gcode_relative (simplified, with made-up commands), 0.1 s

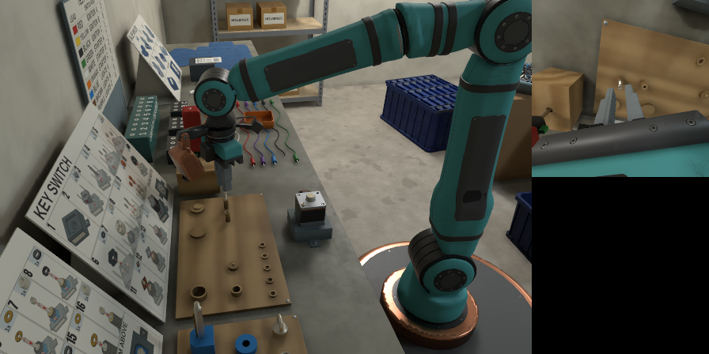R 564 -237 74, 0 0 -100, -17 99 0, 17. Camera 791 529 596, -34 -77 -54, -91 41 -1

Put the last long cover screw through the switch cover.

G91 G1 X0.4 Y0.0 Z-4.4
